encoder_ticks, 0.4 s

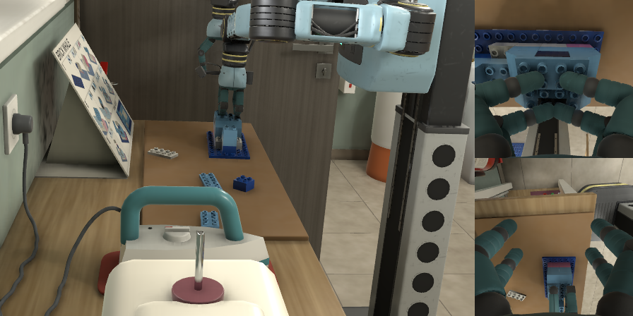R joints 109 70 -105 124 -83 89 56, 390 -261 156, 0 0 -100, -100 5 0, 77, tips 19 -46 131, 19 47 131, -19 46 131, -19 -45 131. L joints 93 6 -102 96 -91 79 -3, 385 -55 70, 4 3 -100, -4 -100 -3, 12, tips 19 12 106, 19 -16 107, -19 -6 107, -19 6 107. Torso joints 657. Base. Camera 583 1559 506, -13 -94 -31, -99 12 6
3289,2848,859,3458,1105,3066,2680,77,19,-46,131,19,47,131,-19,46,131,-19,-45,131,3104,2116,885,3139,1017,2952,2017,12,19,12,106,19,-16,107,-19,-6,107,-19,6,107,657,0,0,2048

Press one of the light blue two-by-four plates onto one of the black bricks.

3291,2849,860,3462,1106,3068,2682,76,19,-47,131,19,47,131,-19,46,131,-19,-45,131,3108,2119,892,3144,1028,2961,2018,0,19,9,106,19,-7,104,-19,-3,105,-19,3,105,656,0,0,2048
